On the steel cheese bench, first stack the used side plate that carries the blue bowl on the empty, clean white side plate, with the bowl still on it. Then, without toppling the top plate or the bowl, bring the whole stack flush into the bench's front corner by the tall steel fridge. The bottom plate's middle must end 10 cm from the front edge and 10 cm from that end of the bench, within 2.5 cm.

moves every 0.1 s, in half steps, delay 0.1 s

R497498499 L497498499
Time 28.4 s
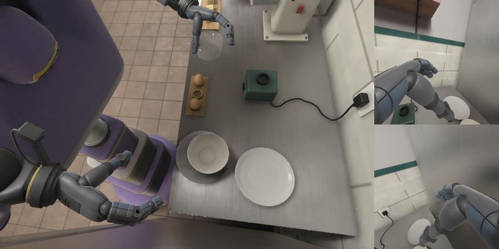C566 R472587263568560543557495418083t517489604i526592607m507592607e373609242 L508607356514557419406532507083t517511604i526408607m507408607e421592438

R497500499 L497496499
R497504499
R496508500e500512500 Le500512500
R496514500e504520498 Le499522498
R497518499e504524500 Le499528498
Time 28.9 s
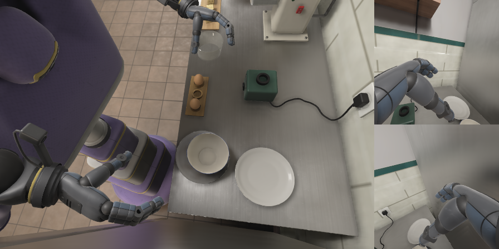C566 R472588263568560543557495418083t517489604i526592607m507592607e372610242 L508607356514557419406532507083t517511604i526408607m507408607e421593437

R497522499e503526501 L498494501e502528499
R497528499e502532499 Le502532499
R497532499e502534499 Le504536498
R497534499e502538499 Le506536499
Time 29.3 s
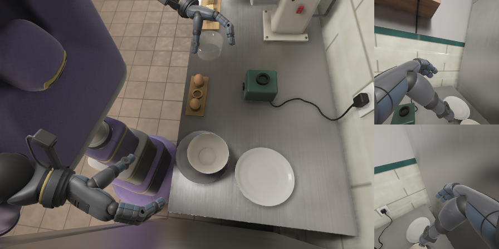C566 R472594263568560543557495418083t517489604i526592607m507592607e373616242 L508607356514557419406532507083t517511604i526408607m507408607e421599437

R497538499e500540500 Le509538500
R498540501e500542500 Le511538500
R498540501e498542501 Le512538501
R496542500e498542501 Le513538501
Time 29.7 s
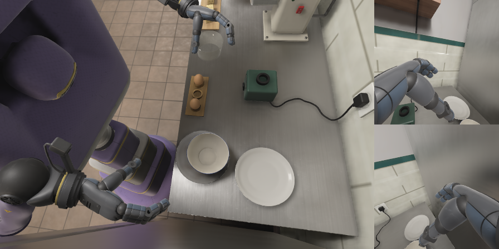C566 R472603263568560543557495418083t517489604i526592607m507592607e373625242 L508607356514557419406532507083t517511604i526408607m507408607e423607437

R496542500e498542501 Le516538502
R497540499e500542500 Le517536503
R497538499e502542499 Le519534503
R497536499e504542498 Le519534503
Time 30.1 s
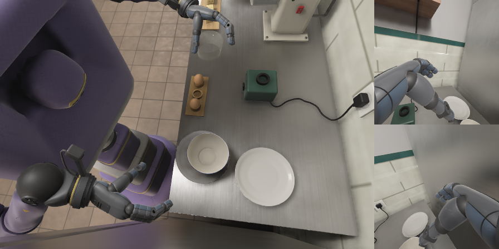C566 R472612263568560543557495418083t517489604i526592607m507592607e372634242 L508607356514557419406532507083t517511604i526408607m507408607e426615438

R497534499e505540498 L498498501e521534502
R498530501e504538500 Le519530503
R498526501e503532501 L497498499e517522503
R496520500e502524499 Le514518502
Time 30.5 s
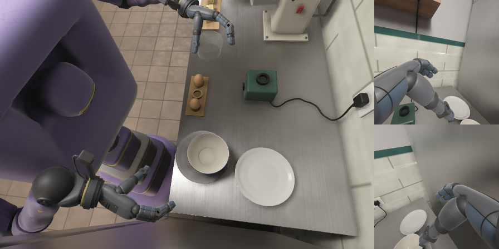C566 R472620263568560543557495418083t517489604i526592607m507592607e373642242 L508607356514557419406532507083t517511604i526408607m507408607e429623438

R496516500e499518498 Le512514501
R497512499e500514500
R497508499e500508500
hold
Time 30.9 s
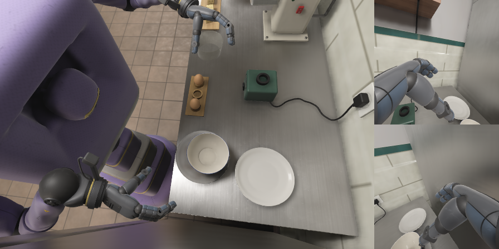C566 R472624263568560543557495418083t517489604i526592607m507592607e373647242 L508607356514557419406532507083t517511604i526408607m507408607e432626439

hold
L492506492503500497500t500498501i500502500m500502500
L486514484507502495500t500489501i500512500m500512500
L476528471511504491500
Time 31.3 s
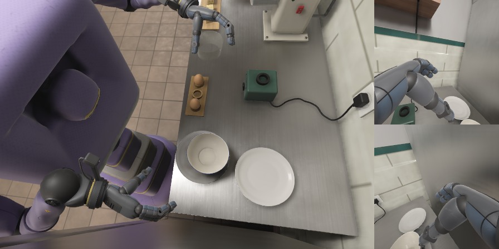C566 R472625263568560543557495418083t517489604i526592607m507592607e373647242 L508607355514558419406533507083t517510604i526409607m507409607e432626438

L466542458516504486500t500487501i500511500m500511500
L454558441521506482500t500497501i500502500m500501500
L444568428525508478500t500484500i500510499m500506500
L439574422529508476500t500498500i500505500
